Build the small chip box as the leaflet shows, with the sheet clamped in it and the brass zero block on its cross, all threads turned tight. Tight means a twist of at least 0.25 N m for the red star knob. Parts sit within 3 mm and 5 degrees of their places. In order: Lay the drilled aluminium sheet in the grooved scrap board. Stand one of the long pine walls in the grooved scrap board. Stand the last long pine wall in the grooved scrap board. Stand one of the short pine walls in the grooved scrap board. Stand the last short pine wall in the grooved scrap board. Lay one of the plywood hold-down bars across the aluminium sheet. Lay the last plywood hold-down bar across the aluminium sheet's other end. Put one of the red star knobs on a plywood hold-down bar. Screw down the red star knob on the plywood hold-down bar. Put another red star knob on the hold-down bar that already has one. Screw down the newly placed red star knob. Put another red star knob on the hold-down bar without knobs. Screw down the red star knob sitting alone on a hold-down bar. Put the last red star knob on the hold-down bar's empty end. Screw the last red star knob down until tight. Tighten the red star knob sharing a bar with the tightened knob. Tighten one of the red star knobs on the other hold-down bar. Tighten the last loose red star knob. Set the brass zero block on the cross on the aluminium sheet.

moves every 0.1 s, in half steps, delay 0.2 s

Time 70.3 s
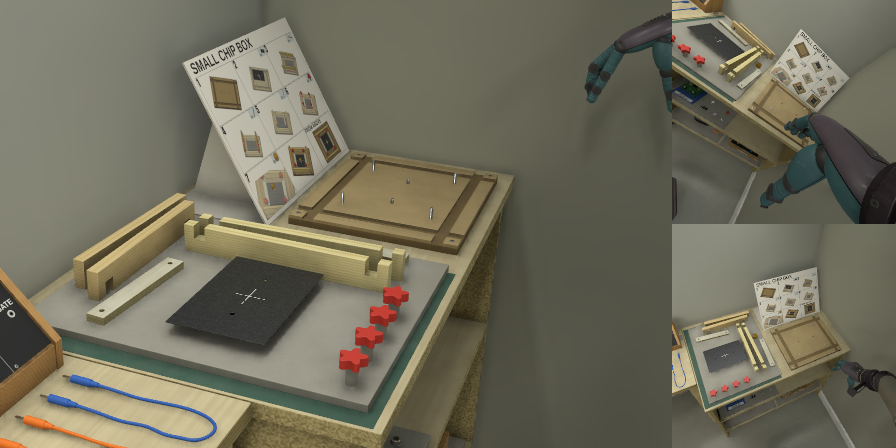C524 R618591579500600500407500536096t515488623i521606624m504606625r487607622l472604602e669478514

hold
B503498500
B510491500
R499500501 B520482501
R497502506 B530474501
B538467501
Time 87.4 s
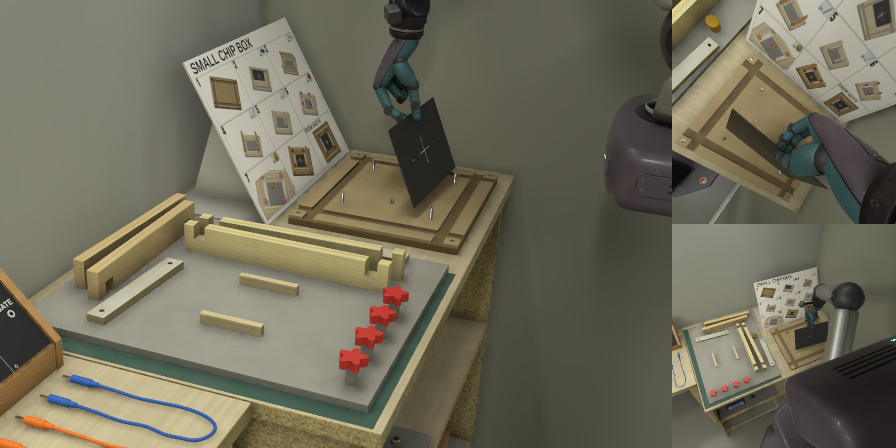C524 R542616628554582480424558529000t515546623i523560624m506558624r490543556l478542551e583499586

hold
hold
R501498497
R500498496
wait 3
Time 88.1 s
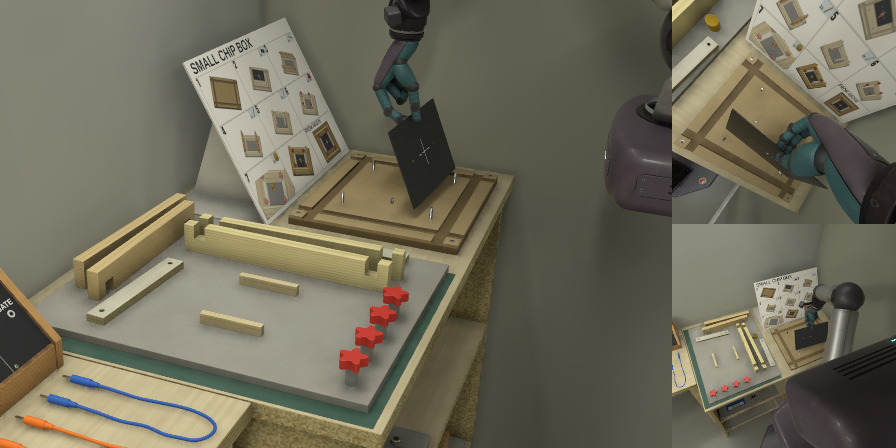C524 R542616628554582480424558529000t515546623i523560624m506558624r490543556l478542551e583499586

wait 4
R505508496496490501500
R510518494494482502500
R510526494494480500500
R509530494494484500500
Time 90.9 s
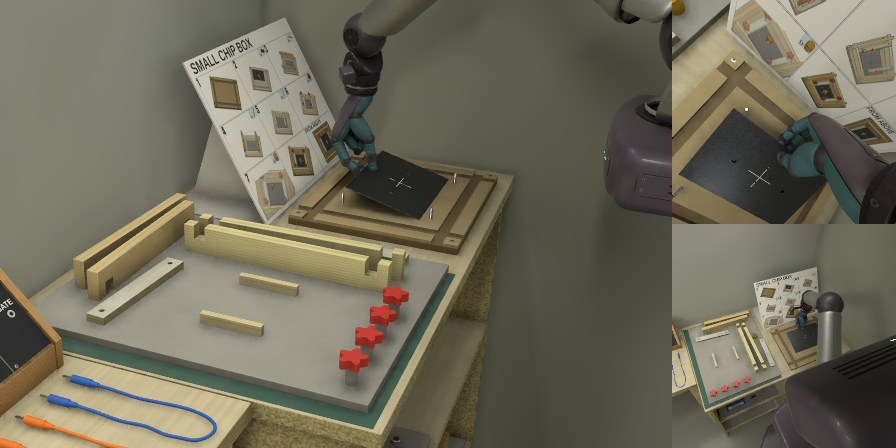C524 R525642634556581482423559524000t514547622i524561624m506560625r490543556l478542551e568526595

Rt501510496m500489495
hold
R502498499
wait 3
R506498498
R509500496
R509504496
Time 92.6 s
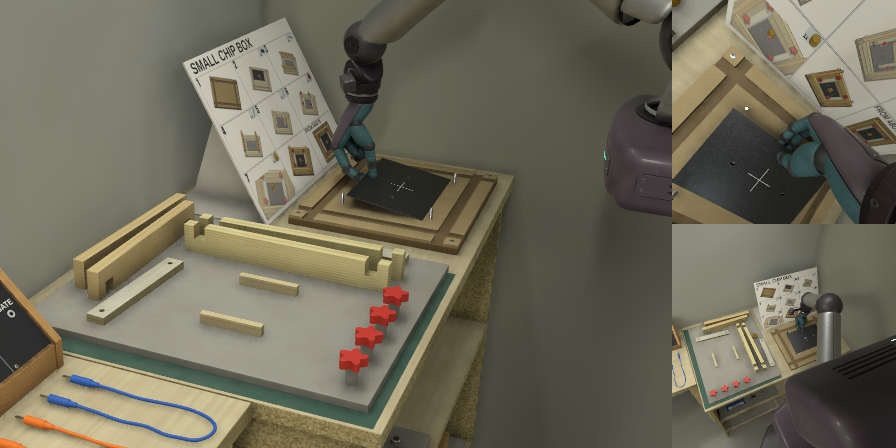C524 R525646634556581482423559525000t514547622i524562625m506560626r490543556l478542551e568528596

R502500499t500499500i501500500m500501500
Rt500497500i501502499m500503499
R499496498t500499500i500500499m500500499
R496498500t500497500i500501499m500502499
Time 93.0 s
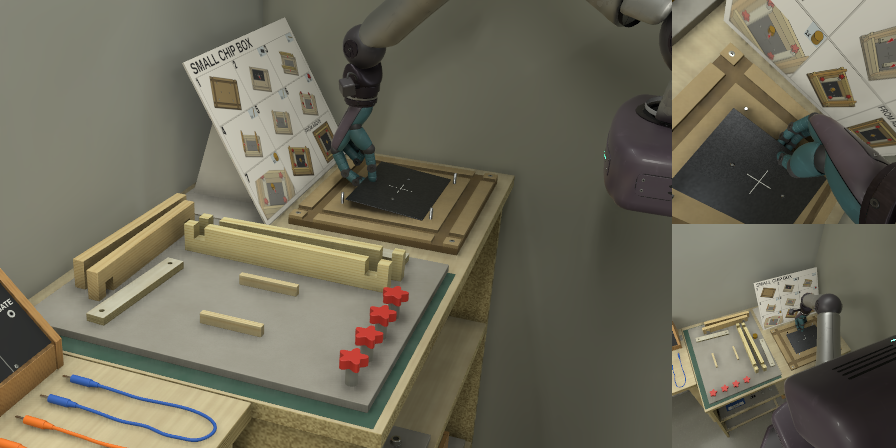C524 R525647634556581482423559525001t514546622i524564625m506562626r490543556l478542551e567529596

R492498501t500496500i500502500m500503500
R488498503
R485498506t500497500
R483498507t500499500i500499500m500503500
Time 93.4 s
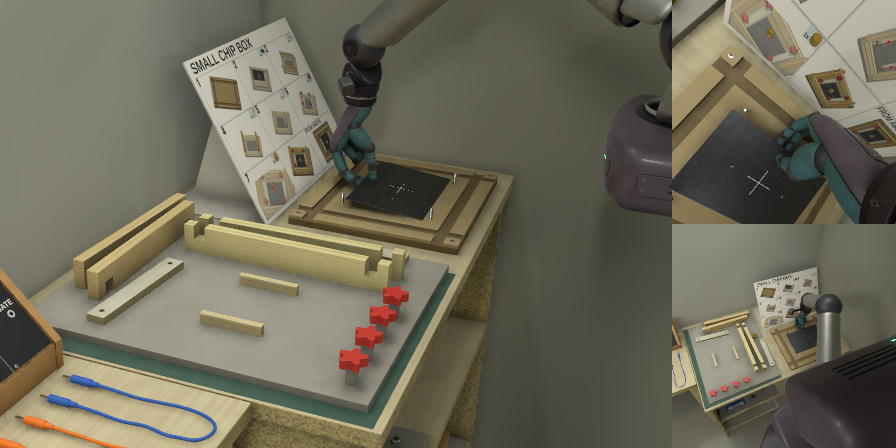C524 R524647634555581482422558525007t514543622i524566624m506563625r490543556l478542551e568529596

R483496505t500492501i500501500m499504500r500499502l500499501
R484480504t500491502i499500501r500499504l501498505
R488460503t501490502i499498501l500499503
R493430503m500499500r500499506l501499506
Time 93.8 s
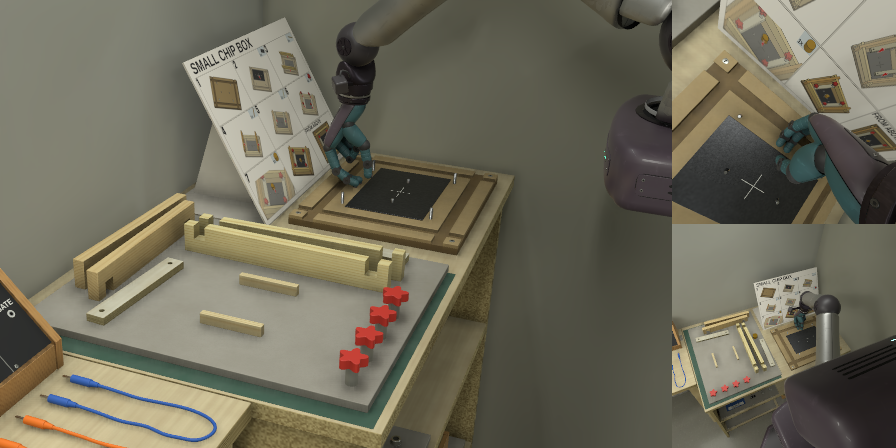C524 R521646635555581482422558525013t514538623i524567624m506566625r490542557l478541552e567531596

R497412499i500497500m501497500r500499505l501499504
R499414498t500498500r500499505
R501430497r500500502l500500502
R502456499m500499500r500500502l500500501
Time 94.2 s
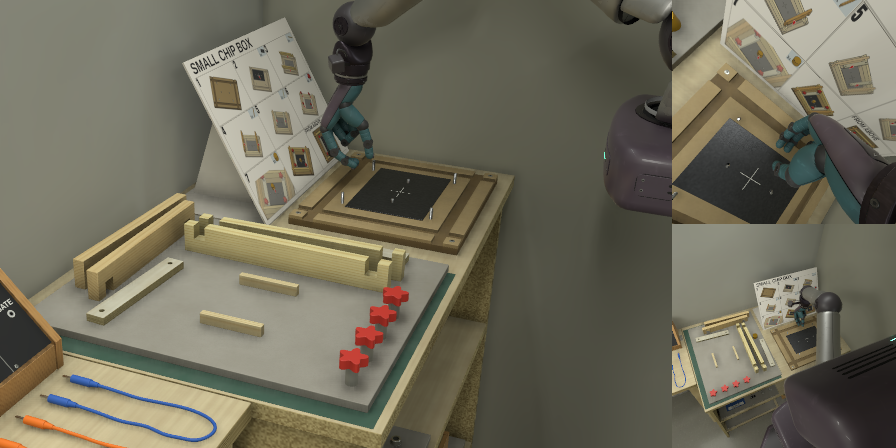C524 R520636636555582482422558525020t515531624i524565625m506566625r490541564l479539558e567527594

Rl500500501
hold
hold
hold
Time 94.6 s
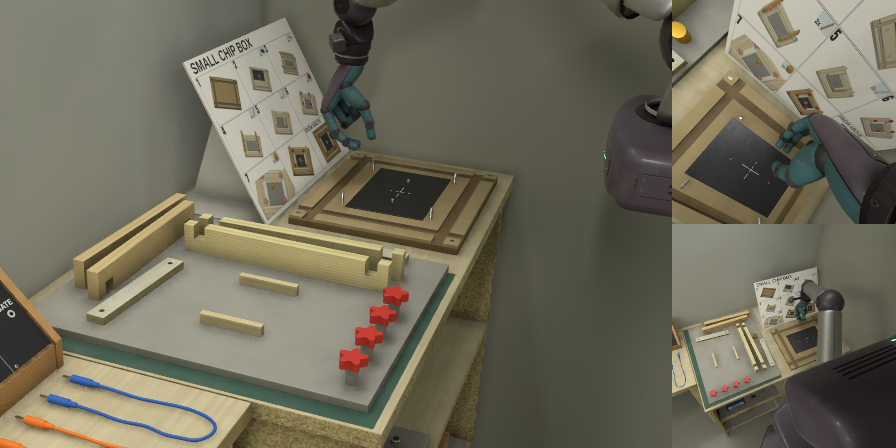C524 R520629636555581482422558525020t515530624i524564625m506564625r490541566l479539559e569521593

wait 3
Rt500499501i500502501
Rt500490502i499512502m499492494
Rt500476502i498527502m499481477
Rt500465499i494534499m499480461
Rt500468497i495529496m501488458
Ri494516496m501496475
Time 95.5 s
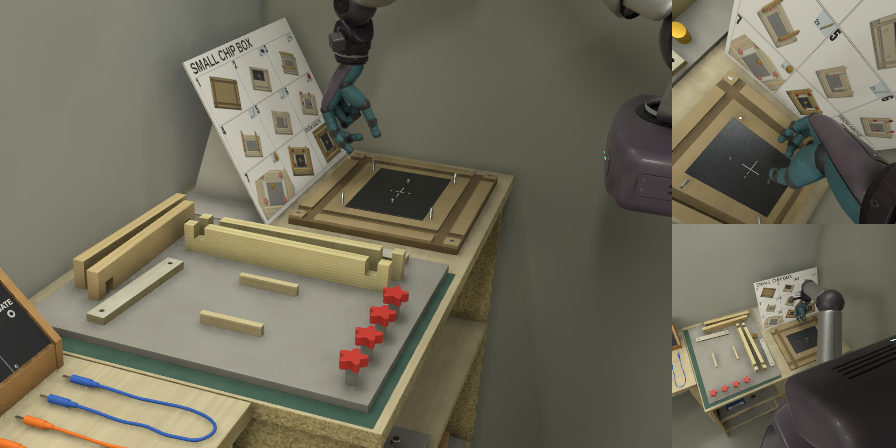C524 R520629636555581482422558525037t515515627i523583628m504550611r490541566l479539559e569521593

hold
Rm500501496
hold
Ri499499500m500501497
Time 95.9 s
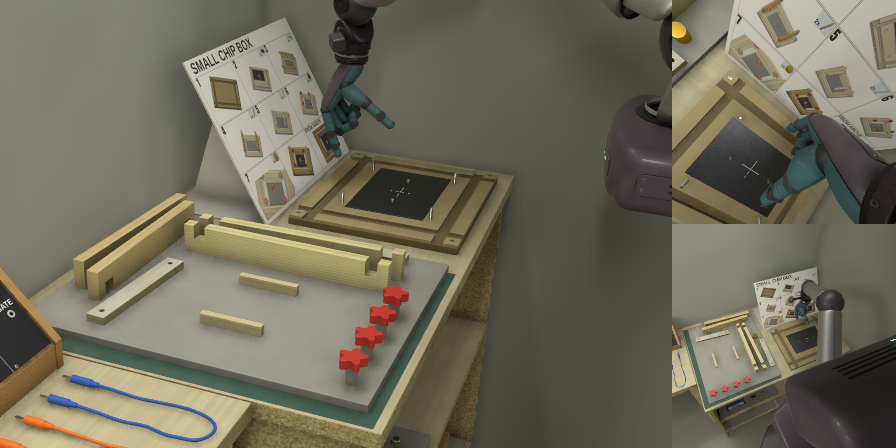C524 R520629636555581482422558525070t515489623i516605624m506542578r490541566l479539559e569521593

R500498489501506502500t500511501i499489501
R494500474502516506500
R487502451506530510500t500514501i500485501e500466478
R480504428509546516500t500512500i500487500e495450461
R474504405512558519500t500512500i500487500
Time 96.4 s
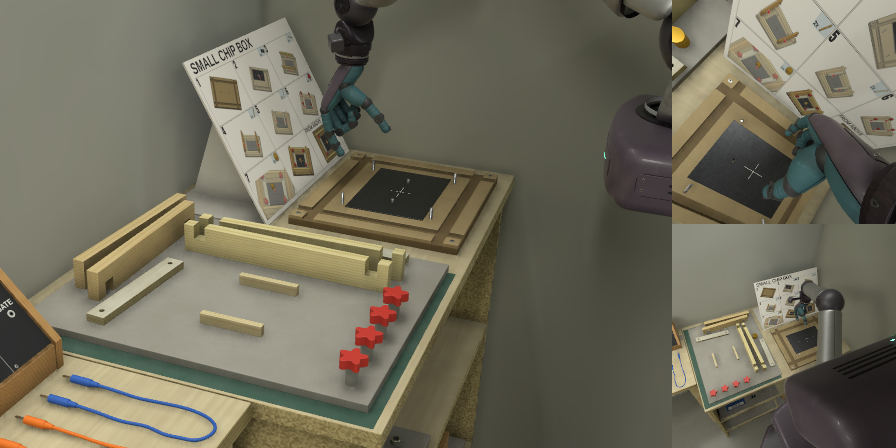C524 R519629634553582480423557529056t515498624i515595625m506543574r490541566l479539559e569520592

R470506389515568522500t500512500i500488500
R466508378518574523500t500511500i500488500
R467508375522576521500t500510500i500488500
R467508375523576521500t500509500i500489500
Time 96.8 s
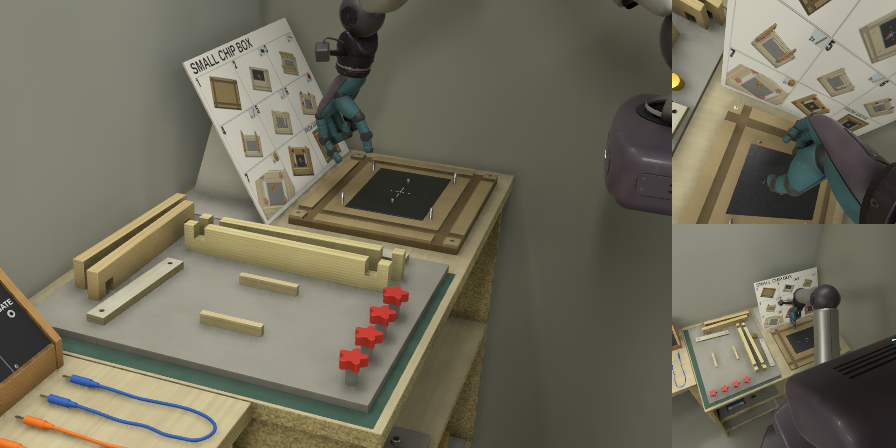C524 R514631619536589471431546556034t515512625i515579625m506543574r490541566l479539559e567511583

R465506376526576517500t500509500i500495500
R465506376528576515500t500502500i500499500
R463506375529576512500t501504499i501493499m500500499r500500499l500500499e442544260
R461506371532576509500t500504500i500498500m500500501r500499500l501500500e460570257
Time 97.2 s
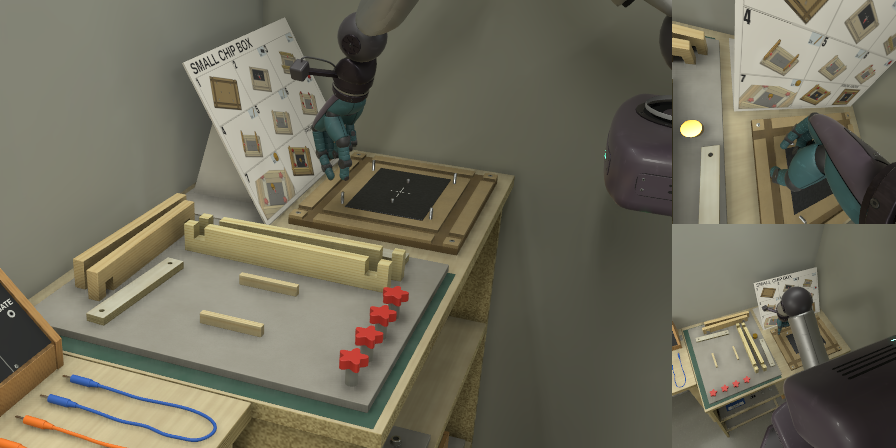C524 R508633598514595472458531585017t515523625i515568625m506543574r490541566l479539559e556505557

R458506370533576506500t501507499i501494499m500500499r500500499e479592267
R460506374531574503500t500502500i499502500m500500501r500500501l500500501e495604295
R461506382528568500500
R468506401523558499500
